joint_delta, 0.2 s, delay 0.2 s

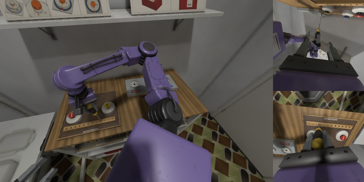R joints 117 55 78 124 -36 -110 136, 399 -173 232, 0 -1 -100, 55 84 -1, 30. L joints 80 73 75 122 14 -47 -103, 396 81 193, 0 -100 -6, 100 0 -1, 60. Torso joints 804. Base. Head -62 49. Camera 86 -69 647, 30 -58 -76, -89 -46 0

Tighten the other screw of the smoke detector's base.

R450282555412484545427490 L500500500500500500499500 B500500500
